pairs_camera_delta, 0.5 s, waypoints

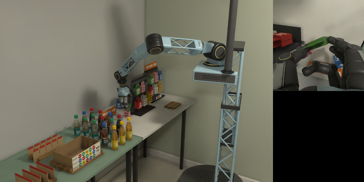R -75 115 2699, 18 89 42, -49 45 -75, 58, tips 0 -37 177, 30 33 179, 0 45 178, -30 -26 119. Base. Camera 1901, 0 -95 -31

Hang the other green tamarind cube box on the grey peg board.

position x=+37 y=-18 z=-2 rotation rx=-15.6 ry=+22.3 rz=+19.1 grip=-15 thumb thumb_x=+0 thumb_y=+7 thumb_z=-1 index index_x=+0 index_y=-11 index_z=-3 middle middle_x=+0 middle_y=+0 middle_z=+0 ring ring_x=+0 ring_y=+0 ring_z=+0 | base forward=+0 left=+0 turn_left=+0.0
